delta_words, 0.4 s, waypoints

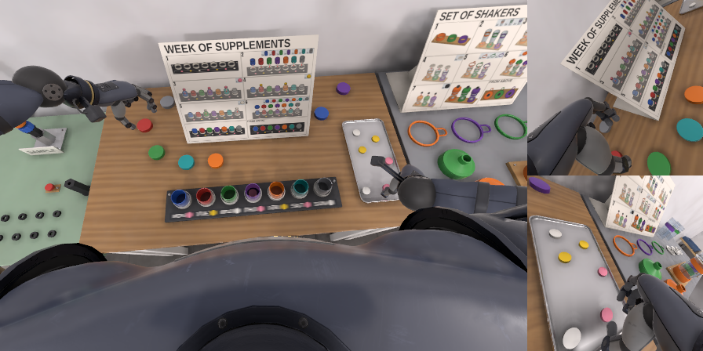R 386 636 216, 0 100 1, 72 0 69, 22, tips 16 21 107, 17 72 108, 6 43 74, -10 40 66, -21 39 59. L -345 521 382, 0 100 0, -57 0 -82, 58, tips 15 -10 124, 24 -83 126, 6 -83 125, -10 -40 66, -21 -39 60. Base. Head -6 69. Camera 674, 0 93 36, 100 0 0

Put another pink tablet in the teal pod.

R right 4 down 11 near 2 tipnear 1 cw 3 open 1t500500500i500500500m500500500r500500500l500500500 L right 0 close 1t500500500i500500500m500500500r500500500l501500499 B500500500 E500500
